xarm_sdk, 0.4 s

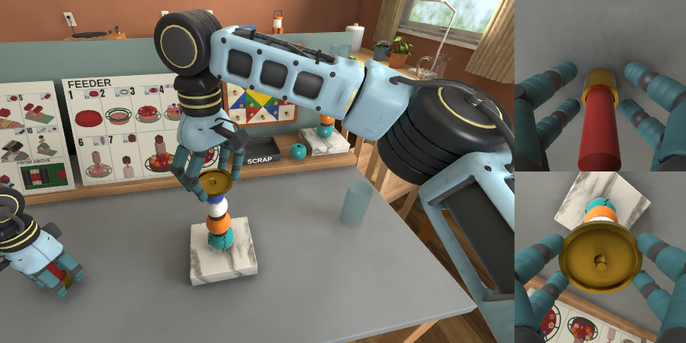R 481 -4 227, 0 0 -100, -59 81 0, 57, tips 18 -36 131, 19 37 131, -19 37 131, -19 -36 131. L 471 332 22, 0 0 -100, 56 83 0, 38, tips 19 28 131, 19 -26 131, -19 -26 131, -19 26 131. Base. Head -11 38. Camera 139 -15 504, 77 -16 -62, -20 -98 0
right.set_servo_cartesian([481.3, -3.7, 226.7, -179.8, -0.2, -143.9])
right.set_gripper_position(431)
right.move_thumb(18.5, -36.2, 130.8)
right.move_index(18.6, 36.7, 131.1)
right.move_middle(-18.6, 36.8, 131.2)
right.move_ring(-18.6, -36.3, 131.0)
left.set_servo_cartesian([470.7, 332.2, 22.4, -179.7, 0.0, 146.0])
left.set_gripper_position(287)
left.move_thumb(18.8, 27.5, 131.0)
left.move_index(18.6, -26.4, 131.1)
left.move_middle(-18.6, -26.4, 131.0)
left.move_ring(-18.6, 26.4, 130.9)
base.move(0.0, 0.0, 0.0)
head.move(-11.5, 37.8)

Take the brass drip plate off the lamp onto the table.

right.set_servo_cartesian([473.4, -15.8, 270.5, -179.8, -0.1, -143.9])
right.set_gripper_position(317)
right.move_thumb(18.2, -17.3, 127.1)
right.move_index(18.6, 6.1, 123.2)
right.move_middle(-18.6, 3.7, 122.3)
right.move_ring(-18.6, -4.8, 122.2)
left.set_servo_cartesian([470.5, 332.2, 86.6, -179.7, -0.1, 146.3])
left.set_gripper_position(298)
left.move_thumb(18.6, 27.2, 131.0)
left.move_index(18.6, -28.4, 130.7)
left.move_middle(-18.6, -27.8, 131.0)
left.move_ring(-18.6, 27.9, 131.0)
